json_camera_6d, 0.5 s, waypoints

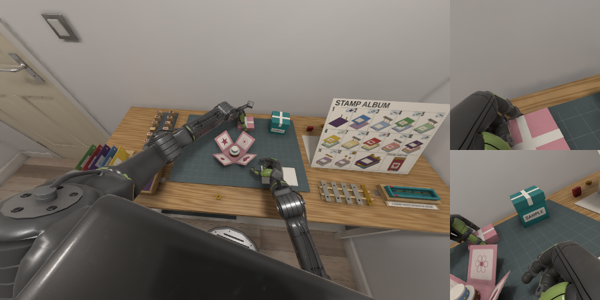R 139 62 631, -59 -15 79, 70 -58 42, 27, tips 15 18 124, 15 75 125, 6 44 74, -10 40 66, -21 39 60. L 111 -150 821, 47 52 72, -3 82 -57, 58, tips 15 3 125, 15 -96 126, 7 -44 74, -10 -40 65, -21 -39 59. Base. Head 19 55. Camera 614, 0 -57 -82
{"right": {"position": [0.139, 0.062, 0.631], "rotation": [-0.393, -0.802, -0.449, 0.703, -0.577, 0.416], "gripper": 0.027, "thumb": [0.015, 0.018, 0.124], "index": [0.015, 0.075, 0.125], "middle": [0.006, 0.044, 0.074], "ring": [-0.010, 0.040, 0.066], "little": [-0.021, 0.039, 0.060]}, "left": {"position": [0.111, -0.150, 0.821], "rotation": [0.883, -0.243, -0.401, -0.033, 0.821, -0.570], "gripper": 0.058, "thumb": [0.015, 0.003, 0.125], "index": [0.015, -0.096, 0.126], "middle": [0.007, -0.044, 0.074], "ring": [-0.010, -0.040, 0.065], "little": [-0.021, -0.039, 0.059]}, "base": [0.000, 0.000, 0.000], "head": [0.333, 0.960]}

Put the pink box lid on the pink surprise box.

{"right": {"position": [0.139, 0.062, 0.631], "rotation": [-0.393, -0.802, -0.449, 0.703, -0.577, 0.416], "gripper": 0.027, "thumb": [0.015, 0.018, 0.124], "index": [0.015, 0.076, 0.125], "middle": [0.006, 0.044, 0.074], "ring": [-0.010, 0.040, 0.066], "little": [-0.021, 0.039, 0.060]}, "left": {"position": [0.111, -0.160, 0.806], "rotation": [0.878, -0.232, -0.418, -0.059, 0.815, -0.576], "gripper": 0.042, "thumb": [0.015, -0.005, 0.126], "index": [0.015, -0.088, 0.127], "middle": [0.007, -0.044, 0.067], "ring": [-0.010, -0.040, 0.059], "little": [-0.021, -0.039, 0.055]}, "base": [0.000, 0.000, 0.000], "head": [0.332, 0.960]}
